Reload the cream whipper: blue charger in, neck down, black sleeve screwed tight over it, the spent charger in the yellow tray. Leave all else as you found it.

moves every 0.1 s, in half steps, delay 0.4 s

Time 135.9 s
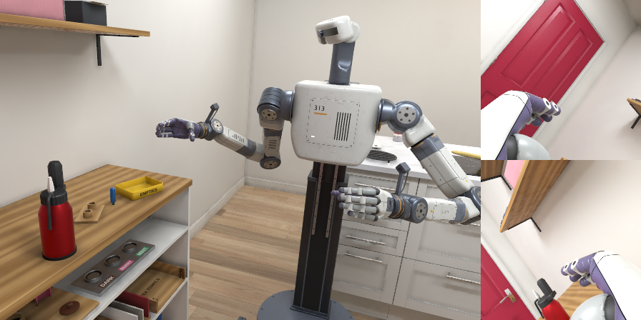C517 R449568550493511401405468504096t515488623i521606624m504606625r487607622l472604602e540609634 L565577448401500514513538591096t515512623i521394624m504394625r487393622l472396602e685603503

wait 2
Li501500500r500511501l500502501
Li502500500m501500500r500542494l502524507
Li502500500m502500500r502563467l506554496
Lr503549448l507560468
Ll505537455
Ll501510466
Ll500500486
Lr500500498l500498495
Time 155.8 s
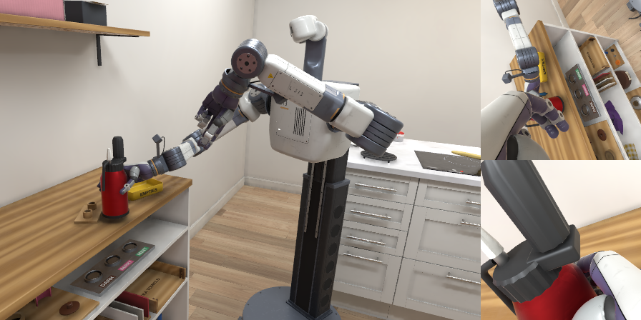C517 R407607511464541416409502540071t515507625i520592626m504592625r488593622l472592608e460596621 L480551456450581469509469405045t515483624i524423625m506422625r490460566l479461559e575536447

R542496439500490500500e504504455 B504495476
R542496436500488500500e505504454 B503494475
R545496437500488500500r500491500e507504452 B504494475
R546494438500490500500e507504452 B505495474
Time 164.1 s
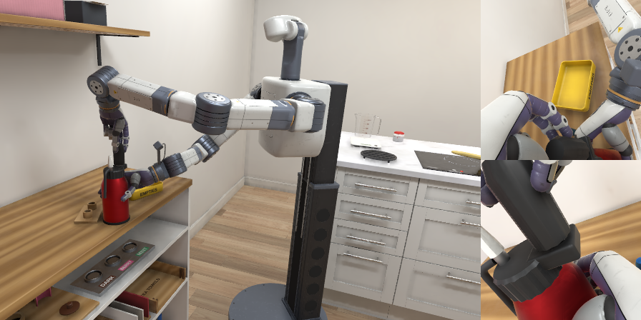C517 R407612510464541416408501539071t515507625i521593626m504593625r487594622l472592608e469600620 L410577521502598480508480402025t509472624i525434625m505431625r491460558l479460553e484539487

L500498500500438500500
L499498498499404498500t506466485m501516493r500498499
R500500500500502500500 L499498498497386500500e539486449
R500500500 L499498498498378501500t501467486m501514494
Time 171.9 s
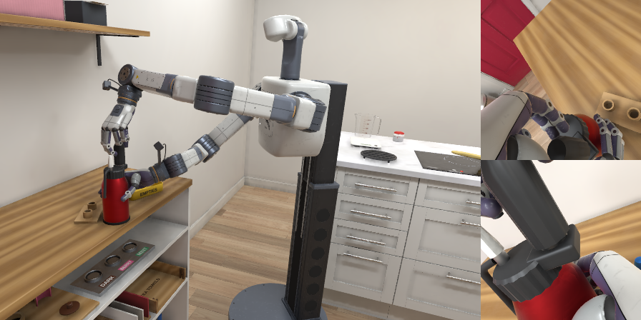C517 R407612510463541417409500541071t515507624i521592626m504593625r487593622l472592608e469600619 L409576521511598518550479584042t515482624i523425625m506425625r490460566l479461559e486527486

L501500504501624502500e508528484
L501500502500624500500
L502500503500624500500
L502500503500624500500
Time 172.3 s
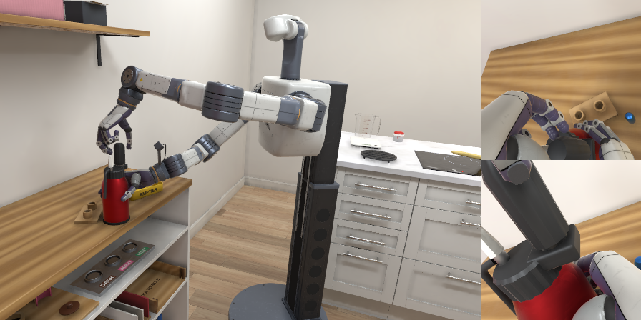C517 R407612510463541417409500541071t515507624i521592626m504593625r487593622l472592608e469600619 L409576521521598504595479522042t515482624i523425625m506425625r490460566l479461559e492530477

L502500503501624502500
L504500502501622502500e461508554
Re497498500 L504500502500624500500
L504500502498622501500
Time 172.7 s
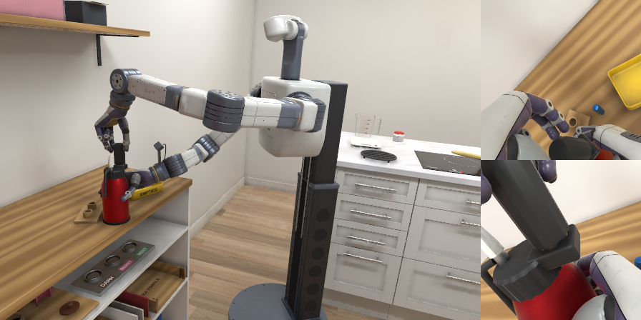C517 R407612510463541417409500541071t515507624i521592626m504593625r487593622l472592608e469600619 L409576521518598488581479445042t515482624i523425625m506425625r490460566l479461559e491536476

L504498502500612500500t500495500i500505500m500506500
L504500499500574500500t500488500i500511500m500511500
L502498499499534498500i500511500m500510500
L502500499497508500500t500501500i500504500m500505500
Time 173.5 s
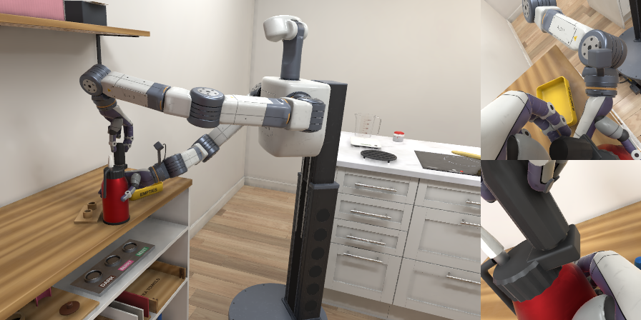C517 R407612510463541417409500541071t515507624i520592626m504593625r487593622l472592608e469600619 L409576521492598482463480409029t515476625i524432626m506433626r490460566l479461559e479537498

L497500500500414500500t501482495i499509498m500510496r500500497e532506432
L498498497498386501500m499511496r500500497l501499498
L498498497500378500500t502479494i498510498m499512496r500500497l500500498
L497500500501376502500t502476493i498511497m499513495r500500497l500500498
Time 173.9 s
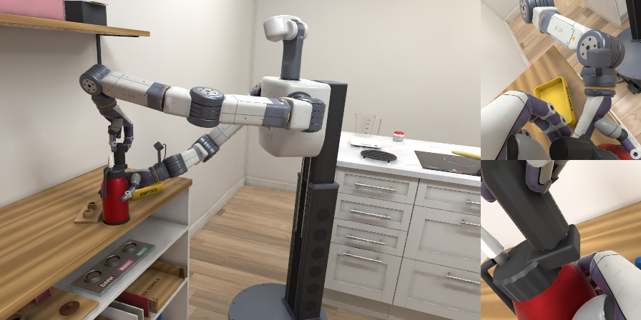C517 R407612510463541417409500541071t515507624i520592626m504593625r487593622l472592608e469600619 L409576521493598481465479408027t515475624i524433625m506433625r490460564l479461558e479537496

L497500500501376502500t503474492i498512497m500514495l500500498e542486442
L498498497498374501500r500499497l500499498
L499498496500376500500l500499498
L500500497500376500500l500499498e514466489
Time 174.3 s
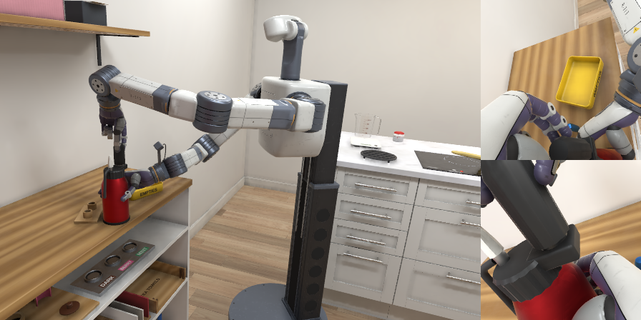C517 R407612510463541417409500541071t515507624i520592626m504593625r487593622l472592608e469600619 L409576521508598481535479409027t515475624i524433625m506433625r490460560l479460555e487538481

L500500497500376500500
Ri501486501m500484499r501491500 L500500497499374498500t505475492r500499499l500499499
L502500499499376498500
L502500499499376498500e472470546
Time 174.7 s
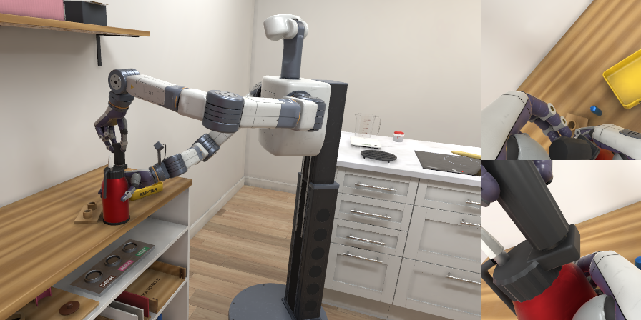C517 R407612510463541417409500541071t515507624i521592626m504593625r487594622l472592608e469599619 L409576521519598491587479456027t514475624i524434625m507433626r490459557l479459552e492535475

L504500499499376498500r499498499
L504500499500376497500
L503500500500388497500t504481495i499509498m499511496r500499500
L503500500500426497500t501493499i500503499m500504499r500501500
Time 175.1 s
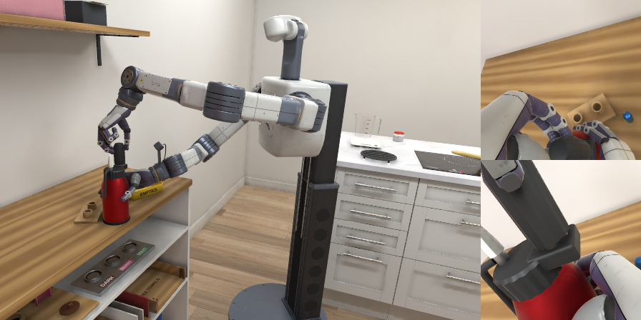C517 R407612510463541417409500541071t515507624i521593626m504593625r487594622l472592608e469600619 L409576520519598508592480534027t514475624i524434625m507433626r490458556l478458551e491529478

L502500503t500501500i500499500m500499500
Lt500503500i500497500m500497500r500501500
L501500502502506499500t500505500i499495500m500495500
L498500501500542500500t501507500i499492500m500492500r500502503l500502504e515492479
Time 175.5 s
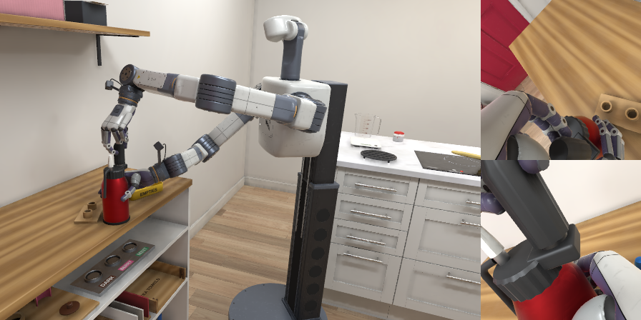C517 R407612510463541417409500541071t515507625i521593626m504593625r488594622l472592608e469600619 L409576520507598519540480590027t514475624i524433625m506433626r490457556l478458551e485526488

L497500502500584500500t501504500i500494500m500493500r500501506l500501503
L498498501500612500500t501501500i500497500m500497500r500501505l501502505
L500500503500620500500l501500503e534514445
L500500503500622500500m500501500r500500502l500500503
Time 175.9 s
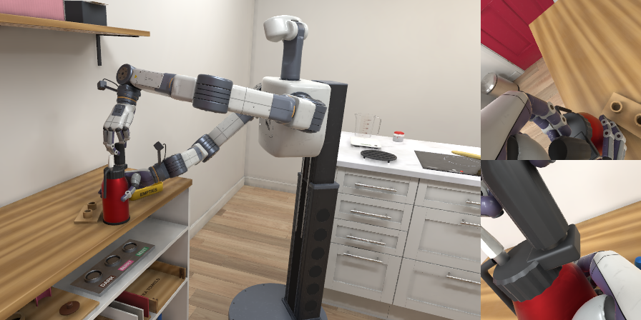C517 R407612510463541417409500541071t515507624i521593626m504593625r488594622l472592608e469600619 L409576521506598520527479594034t514479624i524430626m506429626r490458556l478458551e484527490

L499500506500624500500r500500502l500500502
L501500504501624502500r500500502e517530470
L501500504501624502500r500500502l500500501
L501498502501622502500r500500502l500500501
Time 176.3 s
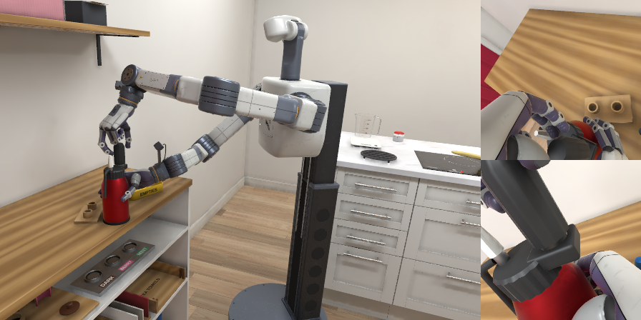C517 R407612510463541417409500541071t515507624i521593626m504593625r488594622l472592608e469600619 L409576521517598512579479558043t515482624i523424626m506423626r490460562l479460556e489527481

L501500504500624500500r500500502
L502500503500624500500e476522528
L504502505500624500500l501501501
L504498502500624500500
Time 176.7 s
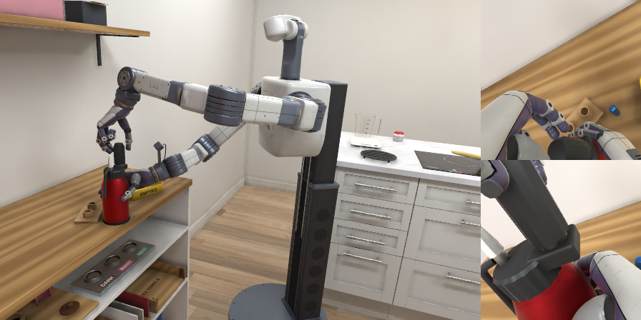C517 R407612510463541417409500541071t515507624i521593626m504593625r488594622l472592608e469600619 L409576521521598496596479482043t515482624i523424626m506424626r490460564l478460558e493532475

L504500502500624500500
L504500502500620500500
L504500502500612500500t500494500i500506500m500507500e458484584
L503498500500576500500t500496500i500504500m500504500
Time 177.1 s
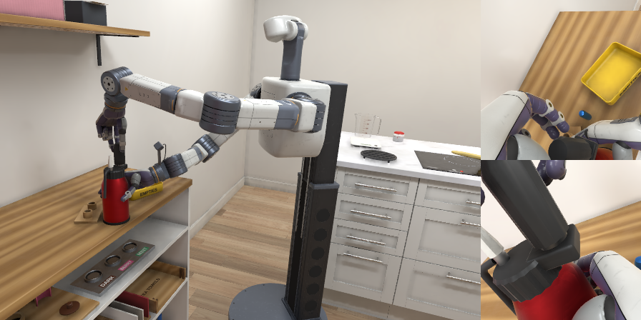C517 R407612510463541417409500541071t515507624i521593626m504593625r488594622l472592608e469601619 L409576521511598482552479417043t515482624i523424626m506424626r490460566l478460559e489537480

Lt500492499i500504499m500504499r500500499l500500499
L503502498497508500500t501484496i499508498m500507497r500500497l500500497
Lt502475493i499512497m500512496l501500497
L500500500t502477493r500500497
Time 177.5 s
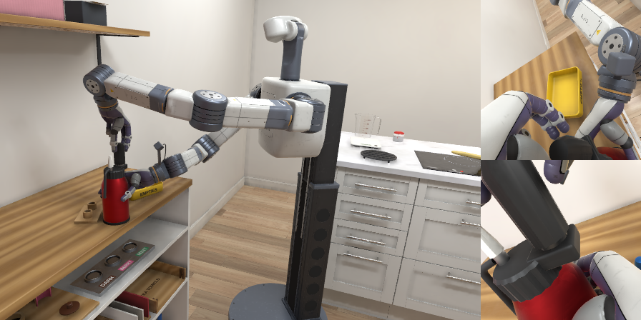C517 R407612510463541417409500541071t515507624i521593626m504593625r488594622l472592608e469600619 L409576521493598481470480407036t515479624i523427626m506428626r490460566l479461560e479536497

Lt502477493i499511498m499510497r500500497l501499497
L500500500500500500500m499511497
L501500502r500500497l500500498
L500500500500476500500i499511497r500500497l500500498
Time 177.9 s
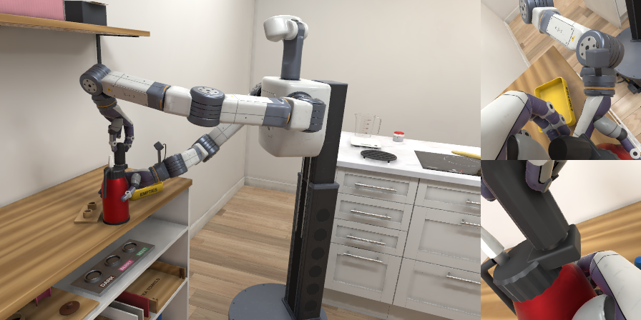C517 R407612510463541417409500541071t515507624i521592626m504593625r488594622l472592608e469600619 L409576521492598481462479410027t516474624i523432625m506431624r490460563l479461557e479536498

L498500501500434500500
L497500500500398500500
L496500498500380500500t503476492r500499498l500499499e545502417
L496500498500376500500
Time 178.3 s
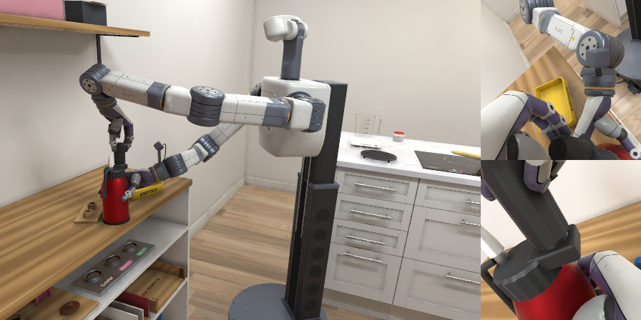C517 R407612510463541417409500541071t515507624i521593626m504593625r488594622l472592608e469600619 L409576521492598481462479410027t516474624i523432625m506432625r490460560l479460554e478536498

L496500498498376501500
L497500500498376501500r499499499l500499499
Rt501541492r501490501 L498500497500376500500e532472466
L498500497501376502500
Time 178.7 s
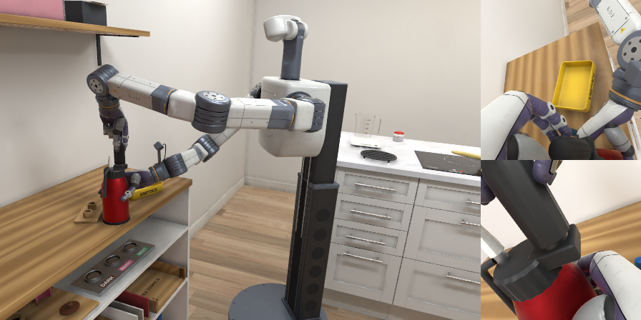C517 R407612510463541417409500541071t515507625i521593626m504593625r488594622l472592608e469599619 L409576521506598480526479406027t514474624i524432625m506432625r490460557l479460552e487537483

L499500496500374500500r500498499
L499500498500376500500e495464514
Rt502542492r500491500 L500500497500376500500
L502500499500376500500
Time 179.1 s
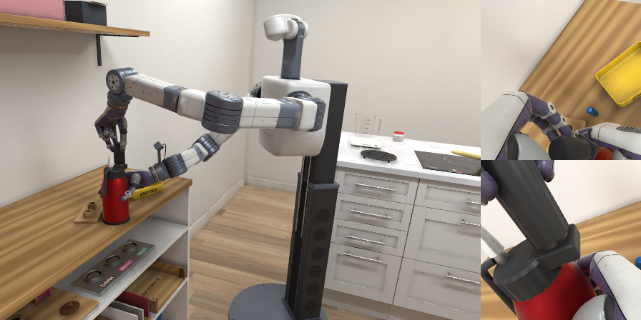C517 R407612510463541417409500541071t515507625i521593626m504593625r488594622l472592608e469600619 L409576521518598488582479446027t514474624i524433625m506432625r490459556l478459551e492535476

L503500498500376497500e467478549
L502500499500376497500
Rt502543491i500485501m500483499 L502500499500378497500
L503500500500404497500t502488497i499505499m500506498e468496554
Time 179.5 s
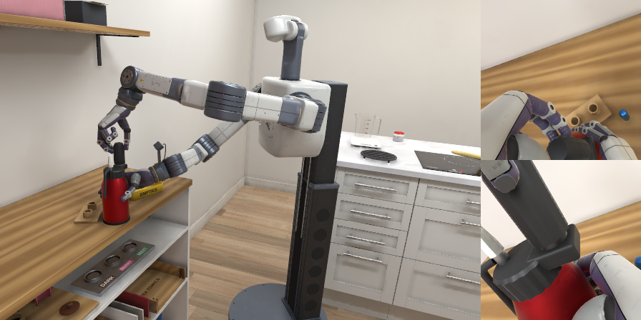C517 R407612510463541417409500541071t515507625i521593626m504593625r488594622l472592608e469600619 L409576521519598505595480524027t514474624i524432625m506432625r490457556l478458551e492528477

L503500500500448497500t501500500i500500501m500501500
Lt500502500i500498500m500498500
Lt500504500i500496500m500495500
L501500502502524499500t501506500i500493500m500493500r500501502l500501501
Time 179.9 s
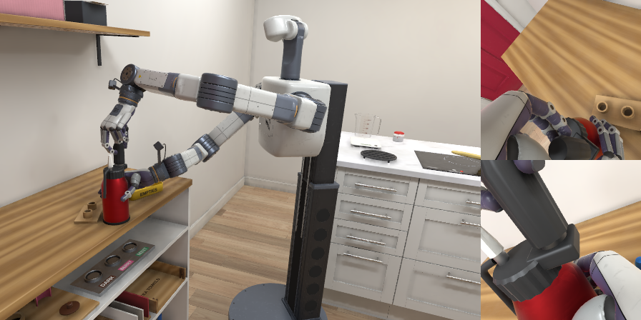C517 R407612510463541417409500540071t515507625i521593626m504593625r487594622l472592608e469600619 L409576520509598518547480586027t514474624i524433625m506432625r490457556l478458551e486525487

L498500504500564500500t501506500i500495500m500495500r500503503l501503503
L497500502500600500500t501503500r500502506l501502505e532502449
L498500501500616500500r500501504
L500500503500624500500l500500502
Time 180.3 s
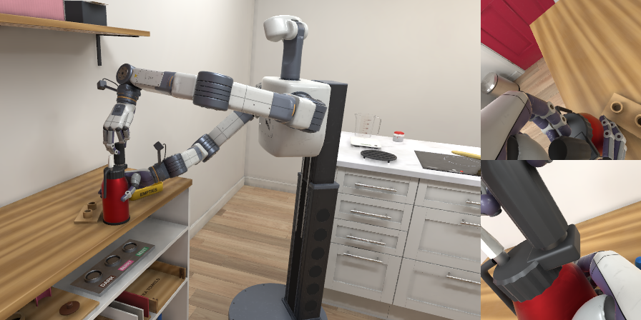C517 R407612510463541417409500540071t515507624i521593626m504593625r487594622l472592608e469600619 L409576520505598520526480594032t513477624i524430625m506429625r490457556l478458551e484525490

L499500506500624500500r500500502l500500502e531522455
L499500506501624502500m501500500
L501498504501622502500r500500502l500500502
L502500503502624499500r500500502l500500502
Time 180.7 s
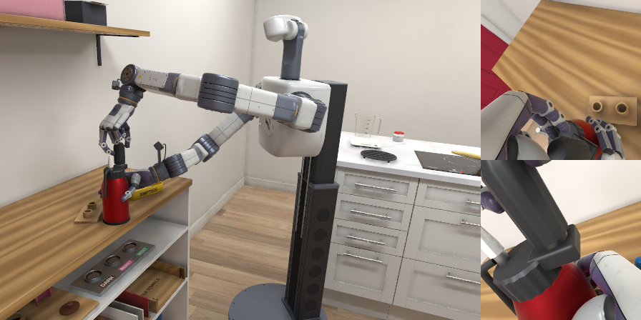C517 R407612510463541417409500541071t515507624i521593626m504593626r487594622l472592608e469600619 L409576521517598512578479558042t515482624i524425625m506424625r490459561l479461556e490527480

L502498503500624500500r500500502e489530506
L501500504500622500500r500500502
L502500503501624502500
L504502502500624500500
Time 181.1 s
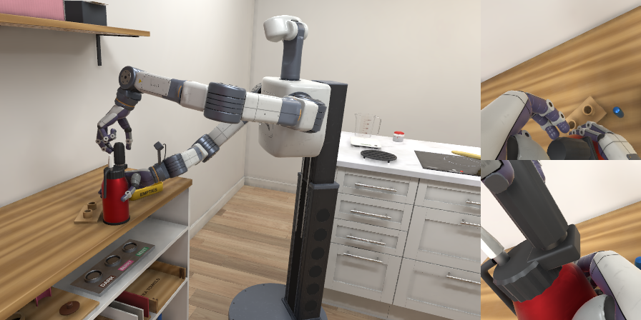C517 R407612510463541417409500541071t515507624i521592626m504593626r487594622l472592608e469600619 L409576521521598498597479491042t515482624i524425625m506424625r490459563l478461558e493531476

L504500502500626500500e458506564
L504500502500624500500
L503498500500620500500
L503500500500596500500t500489500i500512500m500511500
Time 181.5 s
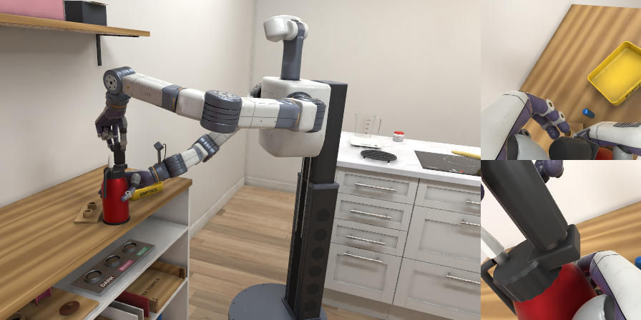C517 R407612510463541417409500541071t515507624i521592626m504593626r487594622l472592608e469600619 L409576521511598482552479417042t515482624i524425625m507424625r490460566l478461559e488538481

L503500500500552500500
Lt500496500i499501500m500504500
Lt501494499i499501499m499500499r500500499
Rt502544490r501490501 L500500500t502484496i499506498m499504498r500500497l501499498
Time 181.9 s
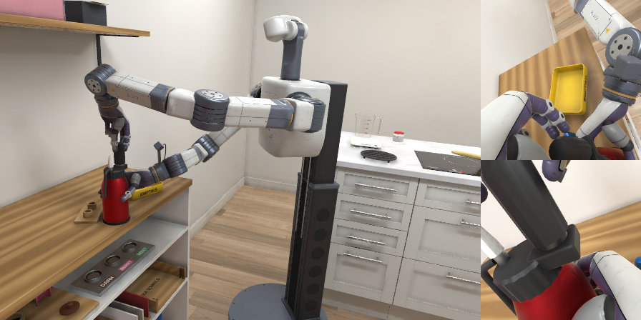C517 R407612510463541417409500541071t515507624i521592626m504593626r487594622l472592608e469600619 L409576521496598480484479403042t515482624i524425625m507424625r490460566l478461559e481537493

Lt502476493i499512497m499510496
L500498503500478500500r500500497l501499497
Rr500491500 L498498501498436501500t502476492i498514496m500512496r500500497e522500446
L496498498500398500500l500500498
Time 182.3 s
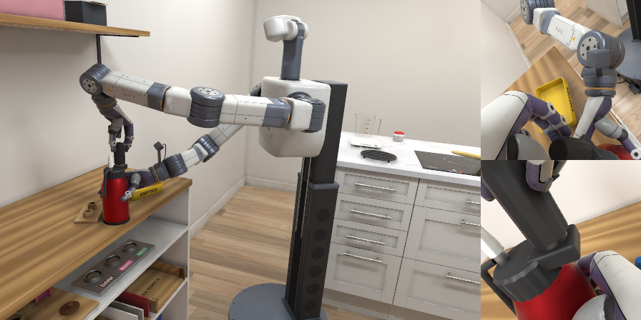C517 R407612510463541417409500541071t515507624i521592626m504593626r487594622l472592608e469600619 L409576521492598482462480410030t515477624i524431625m506431625r490460566l478461559e479537498

L498498497500380500500r500500497l500500498
L499498498500376500500l500500498e547496425
Rt502543491 L497498500500376500500r500499497l500499498
L496498498500376500500
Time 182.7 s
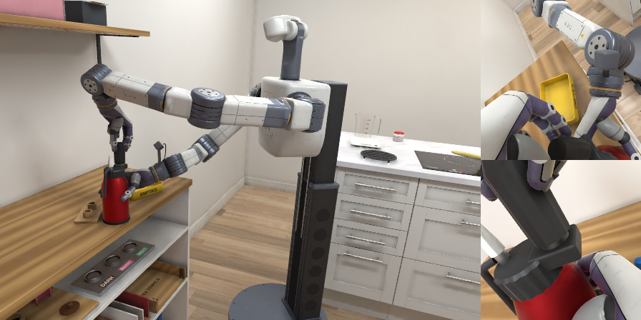C517 R407612510463541417409500541070t515507624i520593626m504593626r487593622l472592608e469600619 L409576521495598480478479405027t514474624i524432625m506432625r490459562l479460556e480537494

L498498497500378500500r500499498l500499498e531470467
L498498497498378501500
L500498497498376501500
L500498497500374500500t504476492r499499499l500500499
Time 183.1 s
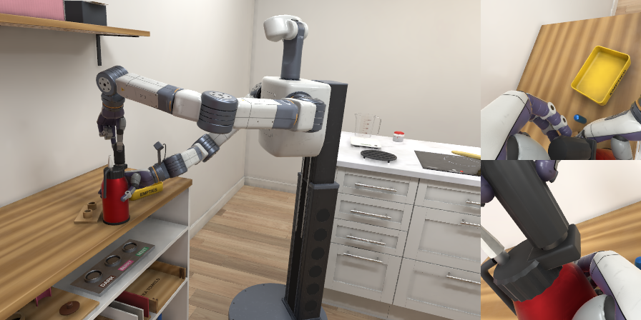C517 R407612510463541417409500541070t515507624i520593626m504593626r487594622l472592608e469600619 L409576521514598484562479425026t513474624i524433625m506432625r490459558l479459553e490536478

L500498497500376500500e487462527
L500498497500376500500
L502498499500374500500
L502498499502376499500
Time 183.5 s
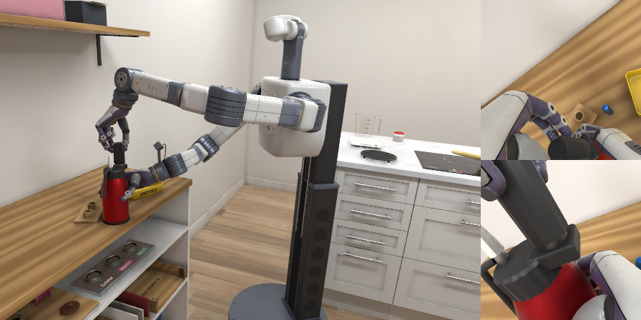C517 R407612510463541417409500540070t515507624i520593626m504593626r487594622l472592608e469600619 L409576521520598496597479484027t513474624i524433625m506432625r490458557l478458552e493531475

L503498498500380497500e462486563
L504498499500404497500t503487497i499507498m500506498
Lt501500500i500500501m500501500
L501500502502484499500t500502500i500498500m500498500
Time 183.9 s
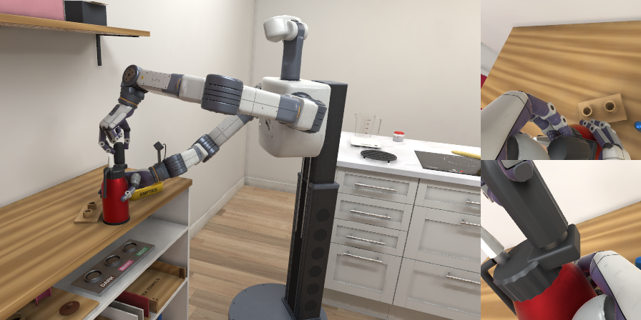C517 R407612510463541417409500541070t515507624i521593626m504593626r487594622l472592608e469600619 L409576521515598513577480561026t513474624i524433625m506432625r490458556l478458551e490525481

Lt500504500i500496500m500496500
Lt501506500i500493499m500493500r500501502l500501501
Lt502506500i499494500r501503503l501503503
L501500502t501503500m500498500r500501506l501502505
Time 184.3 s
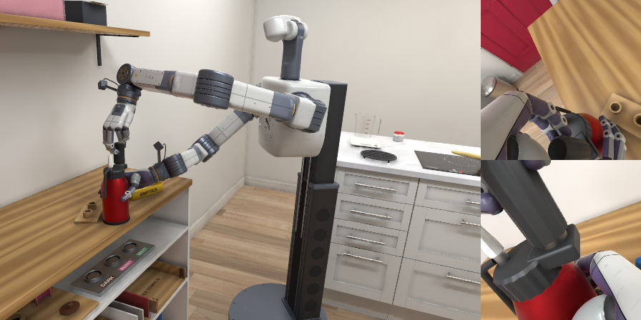C517 R407612510463541417409500540070t515507624i521593626m504593626r487594622l472592608e469600619 L409576521505598520527480594029t513476624i525432626m506431625r490458556l478458551e484524490

L501500502500508500500t501501500r500501504l501501503
L500500500500544500500r500500503l500500502
L498500501500584500500r500500502l500499503
L498500501500610500500r500500502l500500504e534506445
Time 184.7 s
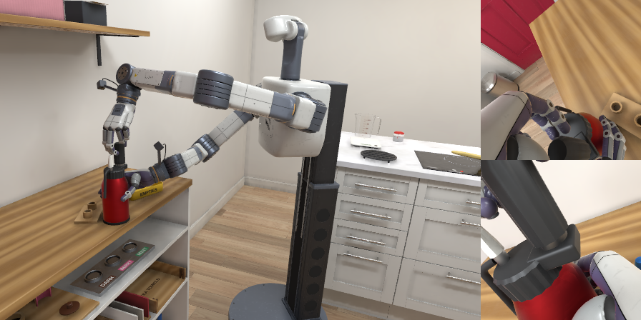C517 R407612510463541417409500540070t515507624i521593626m504593626r487594622l472592608e469600619 L409576521505598520526479594042t514482624i524425625m506424625r490460559l478461553e484524491

L498498504500618500500r500500502l500500502
L498498504500624500500r500500502l501500501
L498500504501624502500r500500502l501500501e525526459
L501500504501624502500
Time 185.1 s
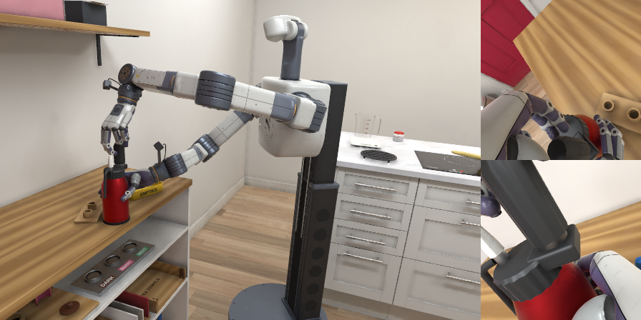C517 R407612510463541417409500540070t515507624i521593626m504593626r487594622l472592608e469600619 L409576521511598518550479584042t515482624i523424625m506425625r490460563l478461556e486525487

L501498504501622502500
L501500504500622500500
L501500504501624502500e484532512
L502500503501624502500
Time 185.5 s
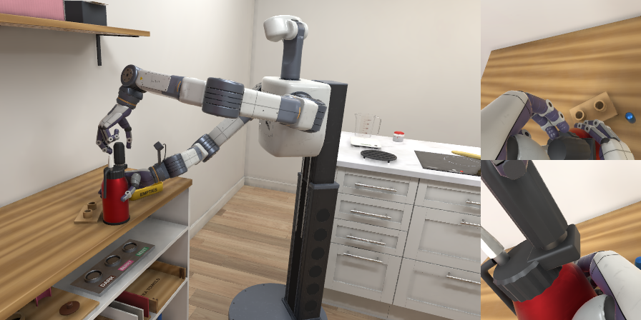C517 R407612510463541417409500541070t515507624i521593626m504593626r487594622l472592608e469600619 L409576521521598502597479511042t515482624i523424625m506425625r490460566l479461559e493529476

L504500502501624502500
L504500502500624500500
L504500502500624500500e455498571
L504500502500620500500
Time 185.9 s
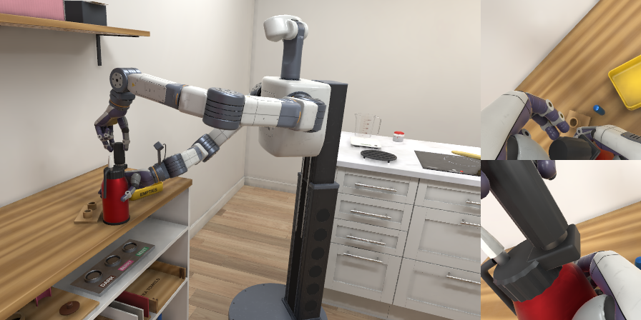C517 R407612510463541417409500541070t515507624i521593626m504593626r487594622l472592608e469600619 L409576521518598488581479445042t515482624i523424625m506425625r490460566l479461560e492534476

L504498502498610501500t500494500i500506500m500506500
L504500502500576500500t500488500i500512500m500512500
Lt500492500i500508500m500508500
L500500497497508500500t500497499i500500499m500499499l500500499
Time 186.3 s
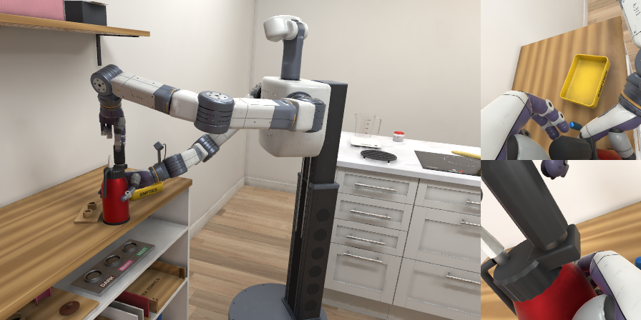C517 R407612510463541417409500541070t515507624i521593626m504593626r487594622l472592608e469600619 L409576521503598480513480403042t515482624i523424625m506425625r490460566l479461560e484537486

Lt500491497i499501498m500501498r500500498l500500498
Lt501484496i499505498m500504497r500500497l500500497
L500500503500492500500t501486497m500506498r500500497l501500497
L500498503500456500500t501486497i499508499m500508498r500500497
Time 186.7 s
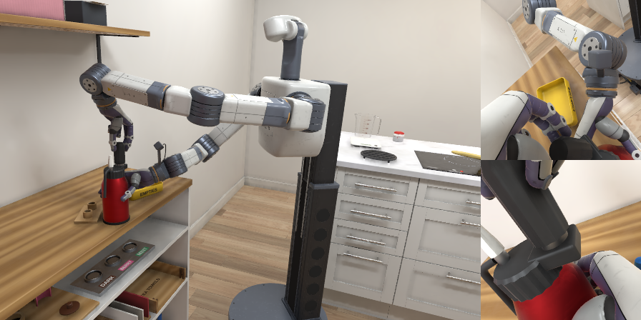C517 R407612510463541417409500541070t515507624i520593626m504593626r487594622l472592608e469600619 L409576521492598482463480409029t515477625i524432626m506432626r490460566l479461560e479536498

L498498501500414500500r500500497l501499498e533506431
L498498497500386500500t501485496i499508498r500500497l500500498
L498500497501378502500r500500497l500500498
L497500500501376502500e549490429
